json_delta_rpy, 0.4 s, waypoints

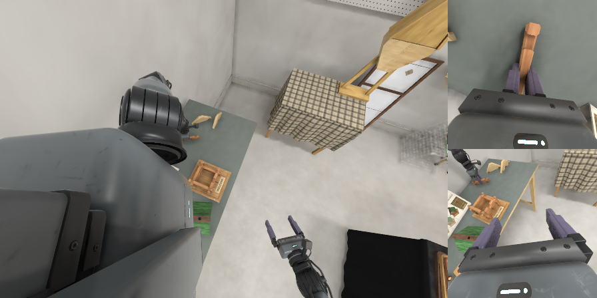R 395 -29 333, -8 81 -58, 100 6 -5, 94. L -44 570 25, 0 1 -100, 2 -100 -1, 17. Base. Camera 166 56 1044, 4 36 -93, 99 -11 0

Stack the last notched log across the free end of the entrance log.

{"right": {"position": {"x": 0.0, "y": 0.3, "z": 0.1}}, "left": {"position": {"x": 48.3, "y": -91.1, "z": 68.6}, "rotation": {"roll": -0.1, "pitch": 0.1, "yaw": -10.8}, "grip": 0.00}, "base": {"forward": 0.1, "left": -0.1, "turn_left": 0.0}}
